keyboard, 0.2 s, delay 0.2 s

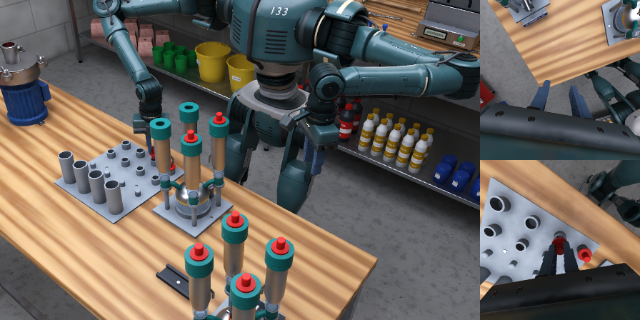R -242 884 1193, 0 100 -1, 99 1 13, 14. L 190 643 831, 0 100 0, -27 0 96, 38. Base. Camera 949, 2 61 79, 100 -4 0

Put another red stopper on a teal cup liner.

R> d4 r46 s12 x14
